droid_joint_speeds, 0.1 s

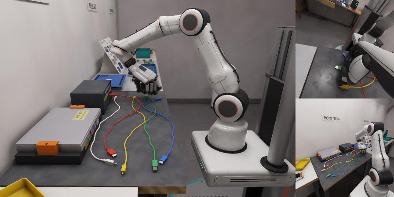R joints 34 24 90 -58 124 132, 387 -332 23, -5 -18 -98, -92 40 -2, 11, tips 24 44 154, 25 90 156, 9 62 103, -14 57 90, -31 57 81. Torso joints 314. Base. Camera 411 783 417, -2 -94 -35, -100 2 0

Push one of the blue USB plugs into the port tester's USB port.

[0.28, -0.06, -0.01, 0.44, 0.27, 0.44, 0.92, 0.000, 0.000, 0.000, 0.000, 0.000, 0.000, 0.000, 0.000, 0.000, 0.000, -0.002, 0.015, 0.005, -0.008, 0.016, 0.000, 0.000, 0.000, 0.00]
